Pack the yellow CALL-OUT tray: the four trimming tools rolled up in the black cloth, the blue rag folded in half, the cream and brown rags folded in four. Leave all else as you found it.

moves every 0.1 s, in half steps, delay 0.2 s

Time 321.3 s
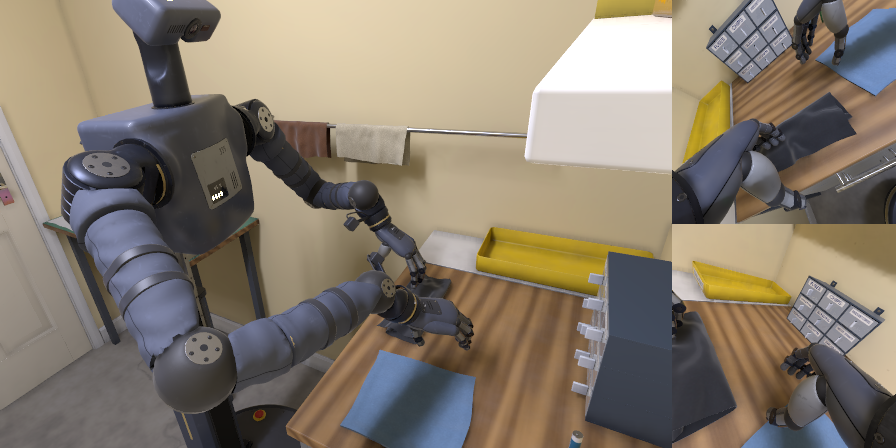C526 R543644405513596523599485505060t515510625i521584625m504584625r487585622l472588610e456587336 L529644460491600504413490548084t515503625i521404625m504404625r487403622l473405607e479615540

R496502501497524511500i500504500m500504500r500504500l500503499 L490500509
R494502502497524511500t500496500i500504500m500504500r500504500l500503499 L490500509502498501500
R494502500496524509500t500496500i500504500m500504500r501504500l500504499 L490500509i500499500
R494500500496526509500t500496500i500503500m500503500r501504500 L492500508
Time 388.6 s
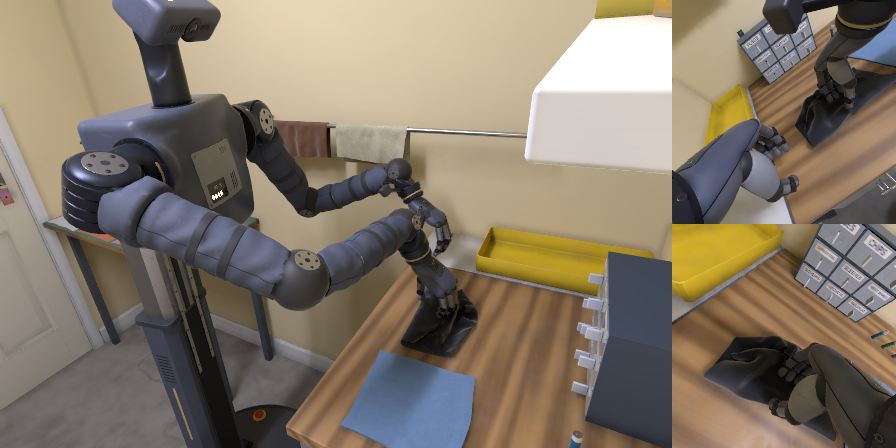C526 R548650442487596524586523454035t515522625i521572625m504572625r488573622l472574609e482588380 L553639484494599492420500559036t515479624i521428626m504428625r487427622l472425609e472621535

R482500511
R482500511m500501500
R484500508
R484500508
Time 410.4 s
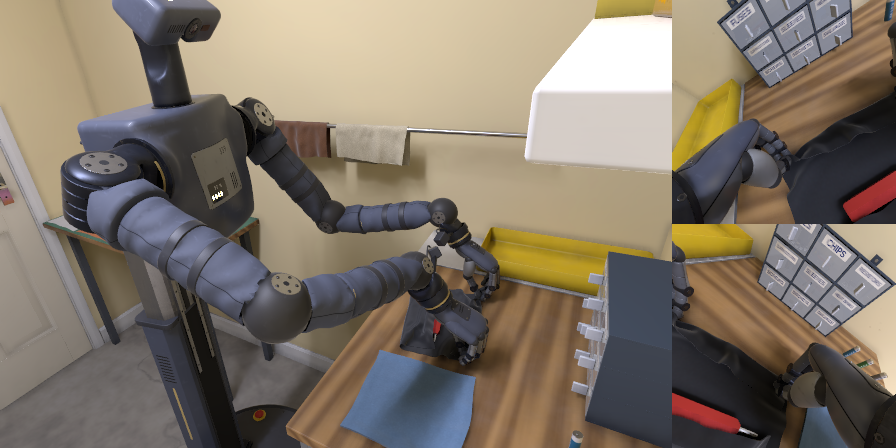C526 R558655408502599511592503460000t514544625i521549625m505548625r488547622l472549609e476585360 L578656453494599492409498541000t517451620i519439625m504444624r488446622l473444609e490620504

Ri496479490
hold
hold
hold
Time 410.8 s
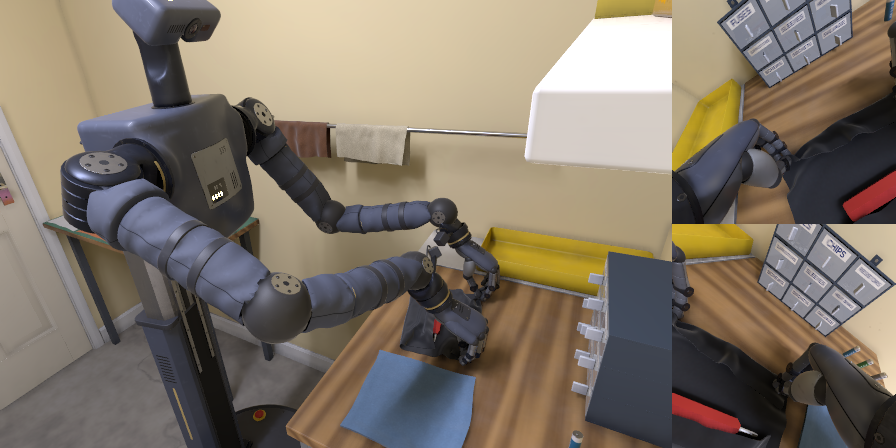C526 R558655408502599511592503460000t514547624i522550625m504547625r488547622l472549609e476585360 L578656453494599492409498541000t517451620i519439625m504444624r488446622l473444609e490620504

hold
hold
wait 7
R500494500
R500488500
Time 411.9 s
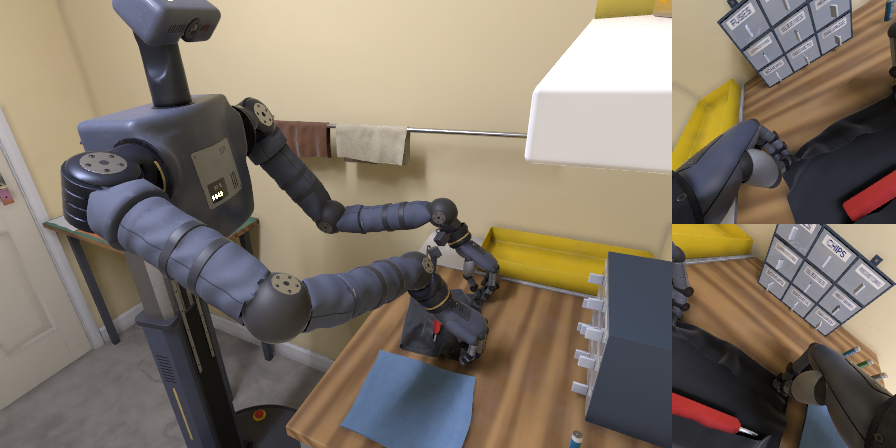C526 R558655408502599511592503460000t513548624i522550626m503547625r488547622l472549609e476585360 L578656453494599492409498541000t517451620i519439625m504444624r488446622l473444609e490620504

R498490501499500498500t505524488i497485493m502495496r500503500l500503500
R494496502497500497500t503510496i498493497m501498498
R492500502t502488500i499506500m501510500r500510500l500510500
R495500503498500499500t501494501i499502500m501502500r500503500l500502500
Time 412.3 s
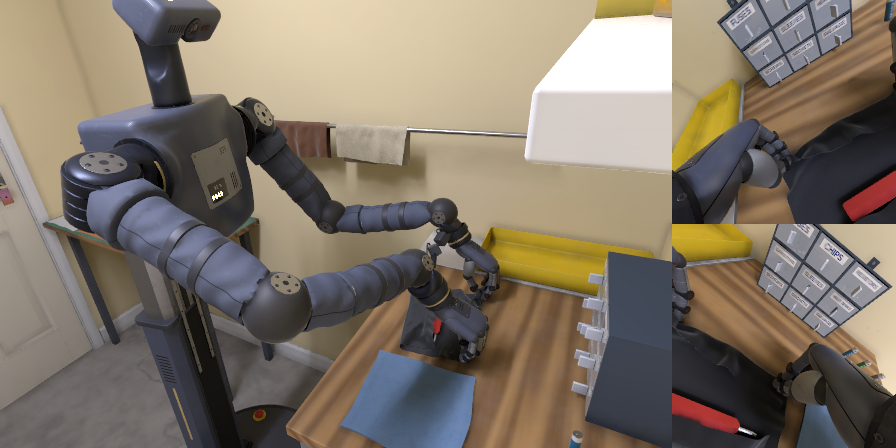C526 R557654408502599511592502460000t514548624i523550626m503547625r488547622l472549609e476584359 L578656453494599492409498541000t517451620i519439625m504444624r488446622l473444609e490620504

R495502503497500497500t501488501i500507500m500509501r500509500l500507500
R495502503497500497500t501495500i499503499m500504500r500503500l500503500
R495500503498500499500t500488500i499511500m500512500r500511500l500508500
R495498503498500499500t500497500i499502500m500503500r500502500l500503500e504494501
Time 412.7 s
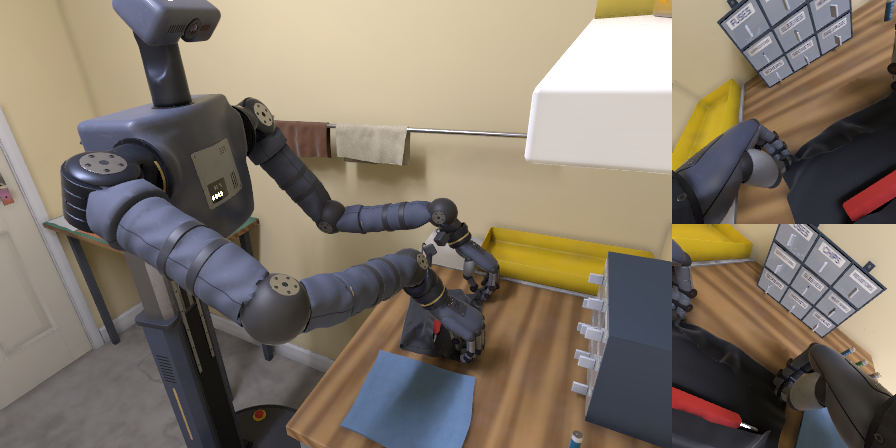C526 R556654408504600508592499460000t515540625i522554626m504553625r488554622l472556609e476585359 L578656453494599492409498541000t517451620i519439625m504444624r488446622l473444609e490620504

R493500504497500497500t500491500i500509500m500509500r500509500l500508500
R495500503497500497500t500497500i500503500m500503500r500503500l500505500
R494502502498500499500t500490500i500510500m500510500r500510500l500510500
R495500503498500499500l500508500
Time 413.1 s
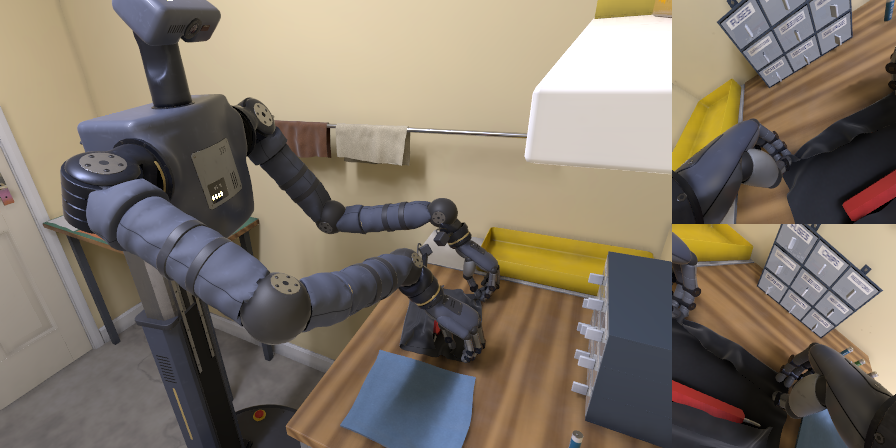C526 R555654409506600506592497460015t515532625i521562625m504562625r488562622l472563609e476584359 L578656453494599492409498541000t517451620i519439625m504444624r488446622l473444609e490620504

R496504501
R498508501
R500508500
R501506502t500501500i500499500m500498500r500499500l500499500
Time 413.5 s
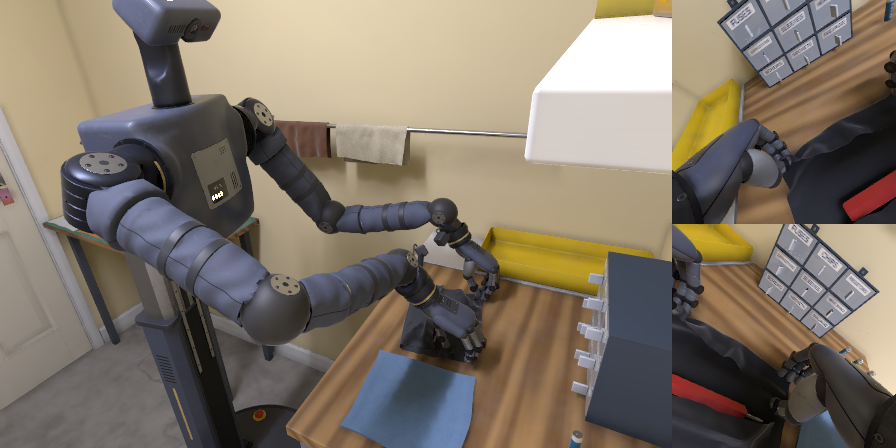C526 R554654409507600504591495460034t515523625i521571625m504572625r488572622l472574609e476585359 L578656453494599492409498541000t517451620i519439625m504444624r488446622l473444609e490620504

R500504500
R502502499499500498500t500502500i500497500m500497500r500497500l501498500
Rt501511498i500495499m500498499r500494500l501494500
R503502497t502521494i499490497m501495498r500494500
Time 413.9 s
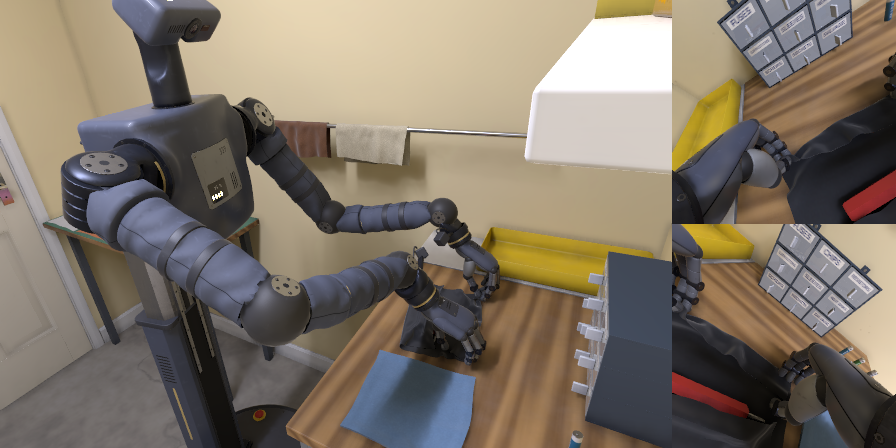C526 R554656409507600504591495460033t515523624i521571625m504571625r488572622l472573609e476586359 L578656453494599492409498541000t517451620i519439625m504444624r488446622l473444609e490620504

Rt503530489i499485495m501492497r500495500l500495500
R504500499499500498500t503524490i499487496m500492498
Rt501513495i500492498r500497500l500497500
R501500498t501509497i500492498m500497500r500497500l500497500
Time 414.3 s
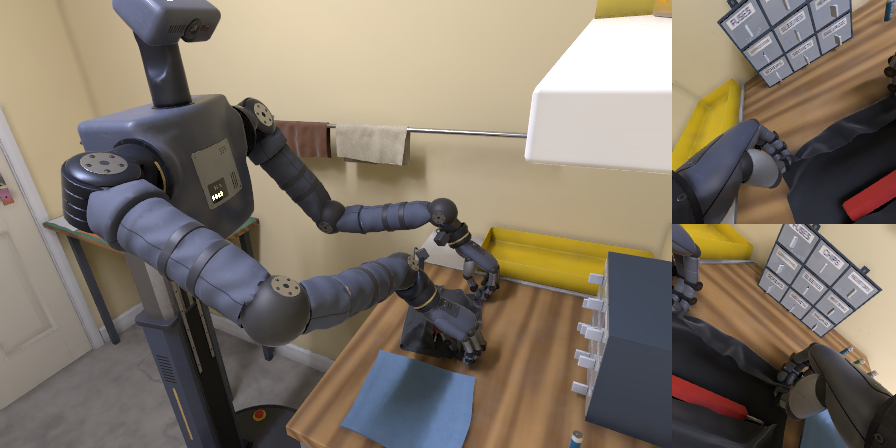C526 R555656409508600504591494460004t517543619i520560622m504565623r488565622l473567609e475586359 L578656453494599492409498541000t517451620i519439625m504444624r488446622l473444609e490620504

R501500498498502499500t501506498i500492498r500496500l500496500
R503500497t500503500i500493499m500499501r500496500l500496500
R502500499499500498500t500500501i500494499
R502498499t499497502i500496499m500500501r500497500l500497500
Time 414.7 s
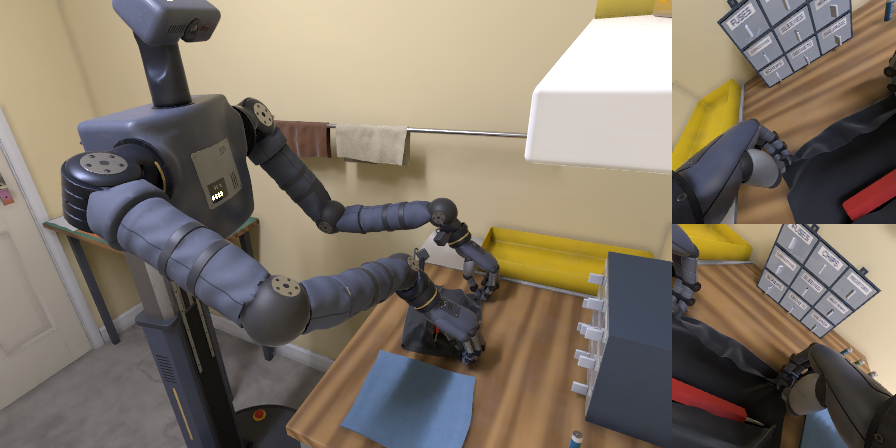C526 R555656409509600503591493459000t517548618i521560623m504560623r488561622l473564609e476586360 L578656453494599492409498541000t517451620i519439625m504444624r488446622l473444609e490620504

Rt499495502i500497500
Rt499494502i500499500m500501501l500498500
Rt500494502i500501501r500499500
Rt500495502
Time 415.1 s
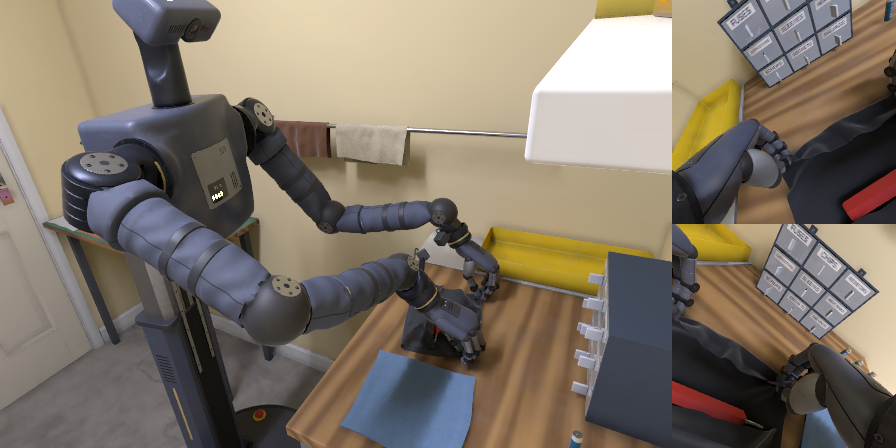C526 R556656409510599503591492459000t516544621i521558624m504559624r488557622l473560609e476586360 L578656453494599492409498541000t517451620i519439625m504444624r488446622l473444609e490620504

Rt500496502i500502501m500501501
Rt500497501r500499500l500499500
hold
Rr500499500l500499500
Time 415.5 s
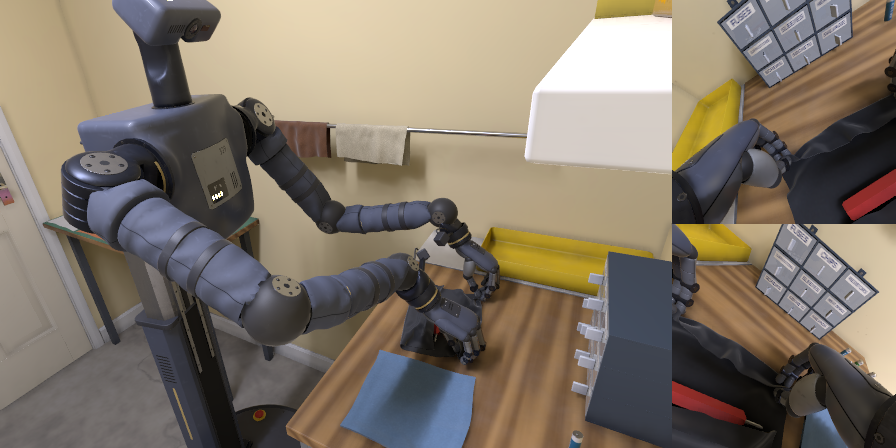C526 R556656409510599503591492459007t516538623i521559625m504560625r488557622l473559609e476586360 L578656453494599492409498541000t517451620i519439625m504444624r488446622l473444609e490620504

hold
hold
Rt500499501
hold
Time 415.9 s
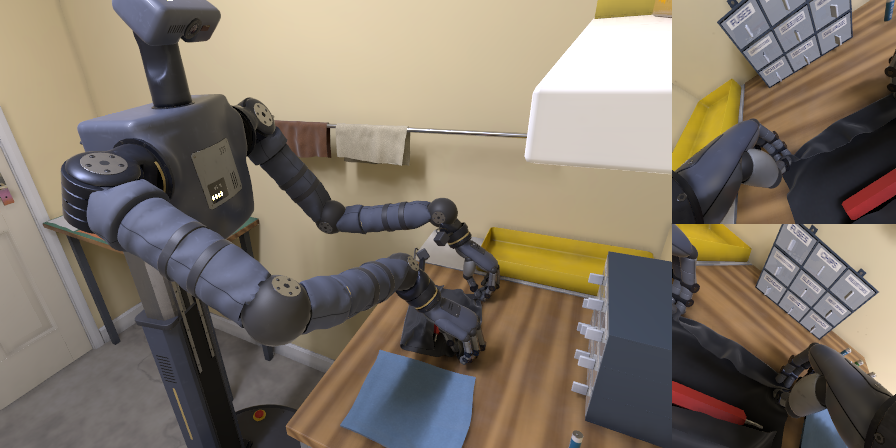C526 R556656409510599503591492459009t515536623i521559625m504561625r488555622l473557609e476586360 L578656453494599492409498541000t517451620i519439625m504444624r488446622l473444609e490620504

hold
Rm500499500r500499500l500499500
hold
hold
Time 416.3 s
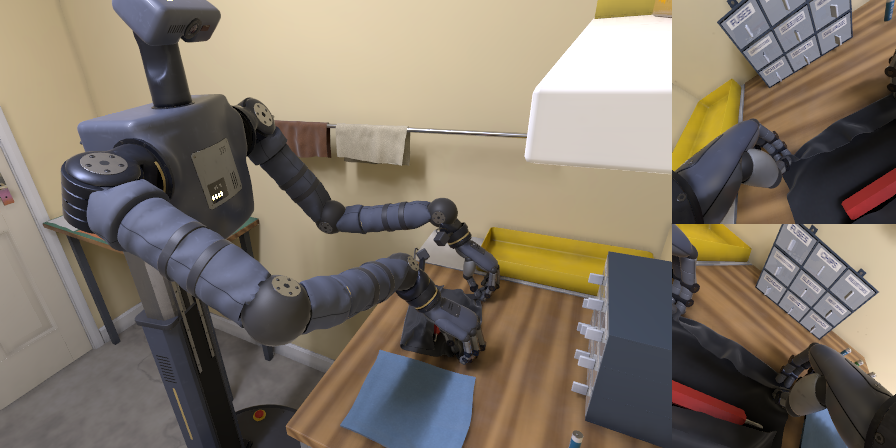C526 R556656409510599503591492459010t515535624i521559625m504561625r488555622l473557609e476586360 L578656453494599492409498541000t517451620i519439625m504444624r488446622l473444609e490620504

R502500499
Rr500501500l500501500
R504500499t500499500r500504500l500504500
R504500499501500502500t500501500r500503500l500503500
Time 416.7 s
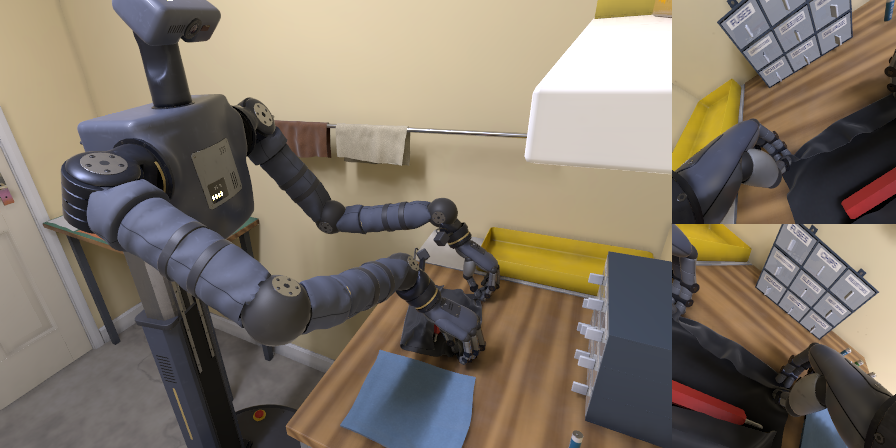C526 R556656408510599503591492459009t515535624i521559625m504560625r488554622l473556609e476586360 L578656453494599492409498541000t517451620i519439625m504444624r488446622l473444609e490620504

R503500497501500504500t499500500i500499500m500499500r500503500l500503500
R503500497503500503500t500501500i500498500m500498500r500501500l500501500
R504500499503500503500t501510497i500496499m500498499r500497500l500497500
R503500497t502521492i500491496m500496498r500496500l500496500
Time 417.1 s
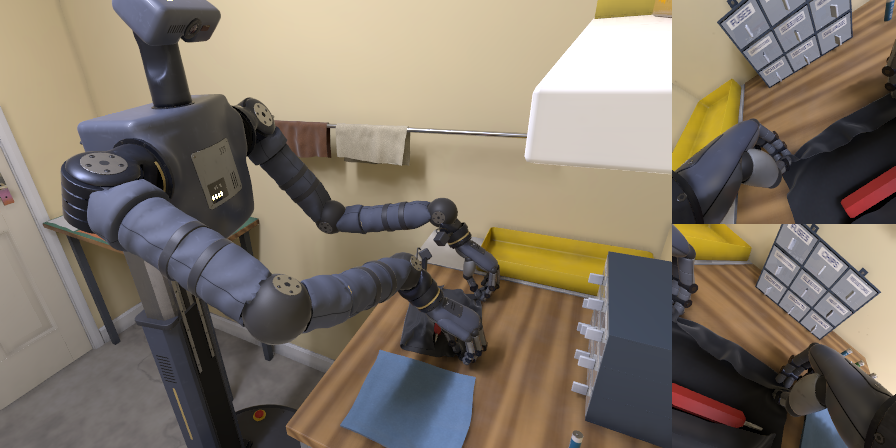C526 R557656408509600503591493459009t515535624i521559625m504559625r488558622l473560609e476586360 L578656453494599492409498541000t517451620i519439625m504444624r488446622l473444609e490620504

R504500499t503529486i499486494m500493497r500496500l500496500
Rt503526486i499486494m500493497
R502498499i499485494
R503498497t504524487
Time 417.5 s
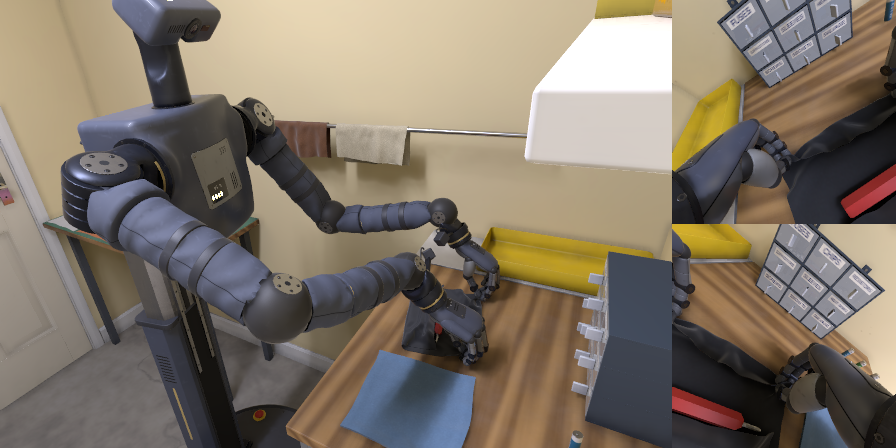C526 R558656408507600505591495459000t515545622i521556624m504556623r488555622l473557609e476585360 L578656453494599492409498541000t517451620i519439625m504444624r488446622l473444609e490620504

hold
Rt504524487i499483493r500499500l500499500
Rm501493497
hold
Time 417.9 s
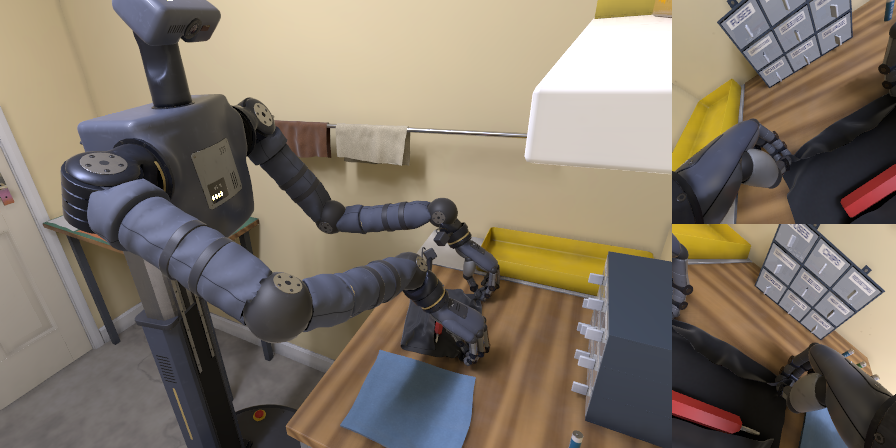C526 R558655407507600505591495459000t515547621i521557625m504556624r488554622l472555609e476585360 L578656453494599492409498541000t517451620i519439625m504444624r488446622l473444609e490620504

hold
R502492499 L502490499
R503482497 L502480499
R505476497 L502476499
R505476497 L502476499
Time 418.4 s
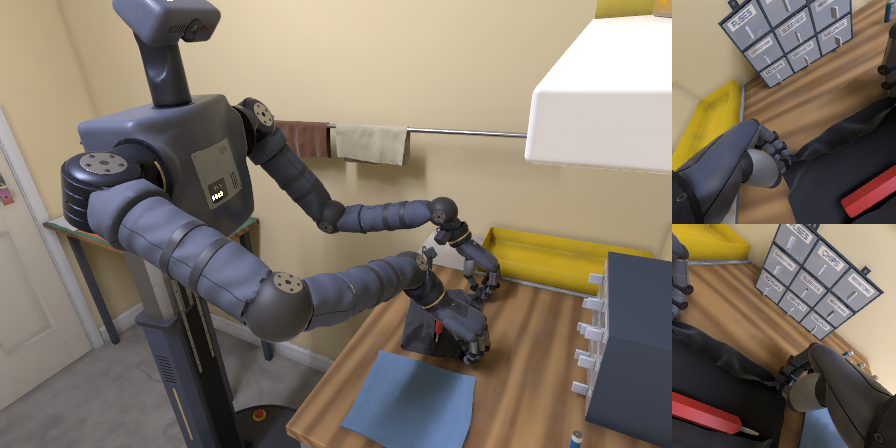C526 R558654407507600505591495459000t516548621i522557625m504556624r488553622l473555609e476585360 L579654453494599492409498541000t517451620i519439625m504444624r488446622l473444609e490620504

R505476497e507480494 L502476499
R505478495 L502478499
R507476494r500499500 L504478499
R505480495 L502478501
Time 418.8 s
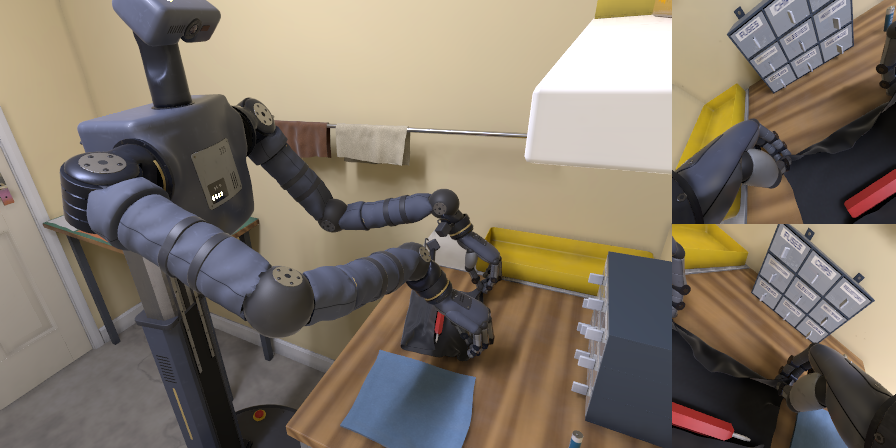C526 R560649407508600505591495459000t516548621i522557625m504556624r488553622l473555609e477582359 L579649453494599492409498541000t517451620i519439625m504444624r488446622l473444609e492619504

R503486497 L502486499
L500496500
L500500500501500502500
hold
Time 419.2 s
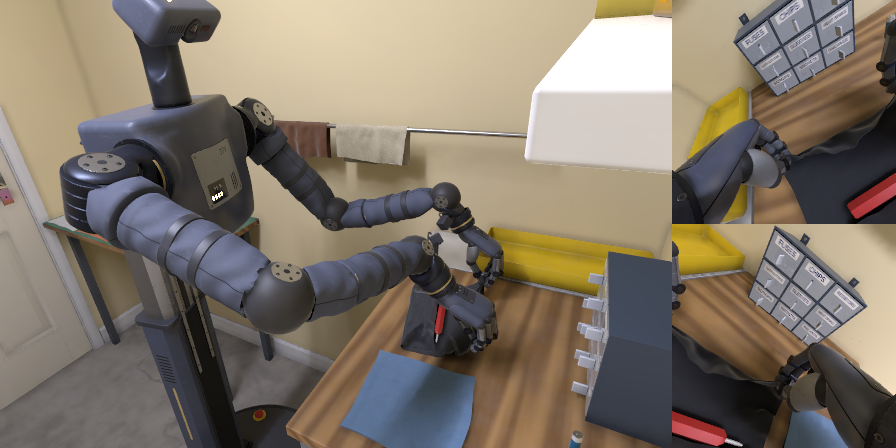C526 R561646406507600505591495459000t516548621i522557625m504556624r488552622l473555609e478580358 L580646453494599491409498541000t517451620i519439625m504444624r488446622l473444609e493618504

hold
Rl500499500
hold
hold
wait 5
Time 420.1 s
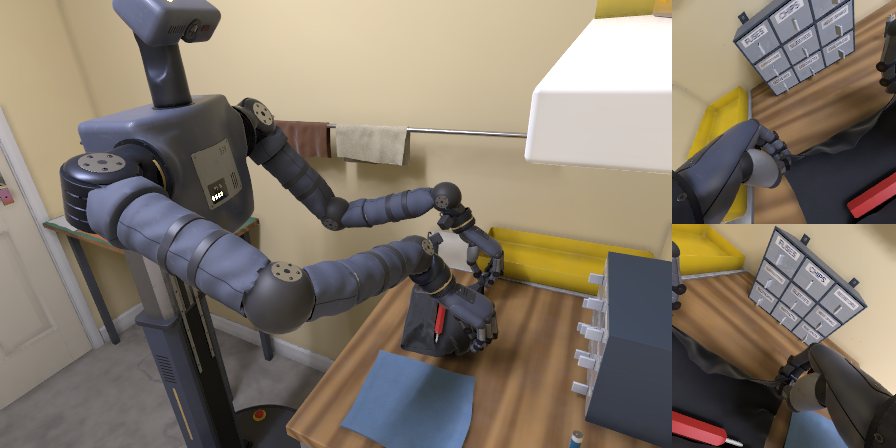C526 R561646406507600505591495459000t516548621i522557625m504556624r488552622l472554609e478580358 L580646453493599492409497541000t517451620i519439625m504444624r488446622l473444609e493618504

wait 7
Li501521492
hold
hold
Lt501479488m500504498r500501500l500501500
hold
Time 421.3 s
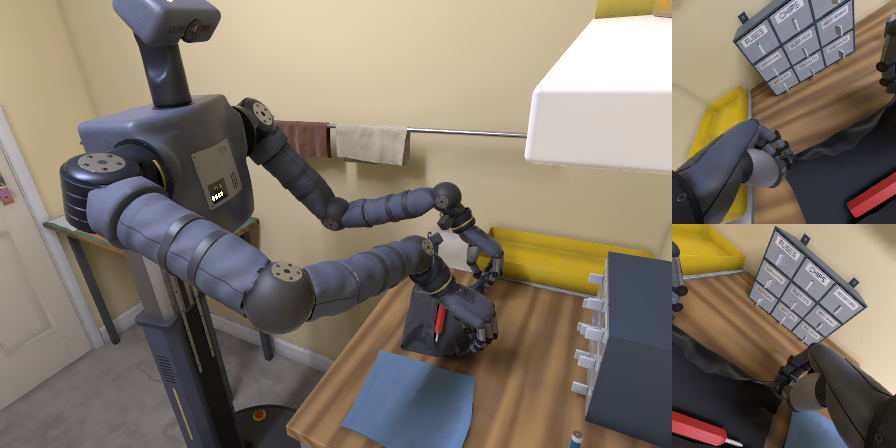C526 R561646406507600505591495459000t516548621i522557625m504556624r488552622l472554609e478580358 L580646453493599492409497541000t519451620i523439626m504448622r488446622l473444609e493618504

hold
Ll500501500
hold
hold
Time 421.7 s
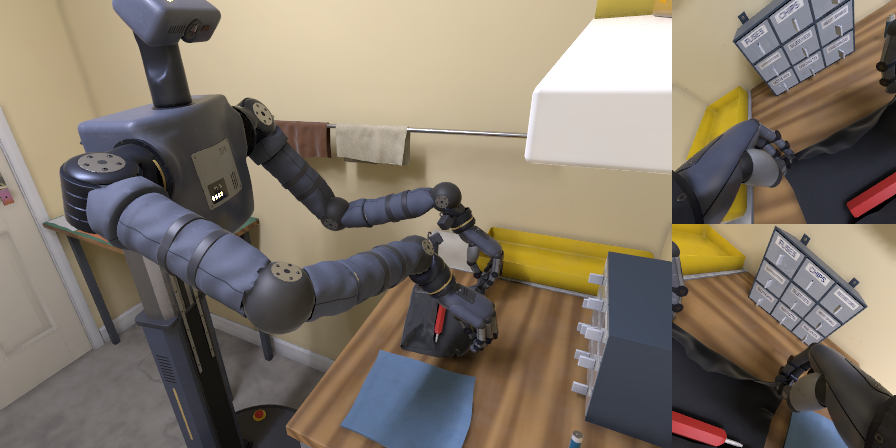C526 R561646406507600505591495459000t516548621i522557625m504556624r488552622l472554609e478580358 L580646453493599492409497541000t519450620i524440626m504449622r488447622l473445609e493618504

hold
hold
hold
hold
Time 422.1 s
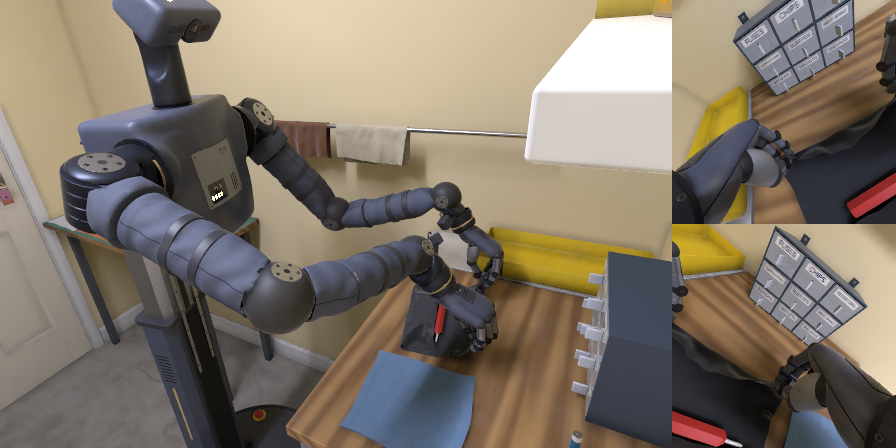C526 R561646406507600505591495459000t516548621i522557625m504556624r488552622l472554609e478580358 L580646453493599492409497541000t519450620i524440626m504449622r488447622l473446609e493618504

hold
hold
hold
hold
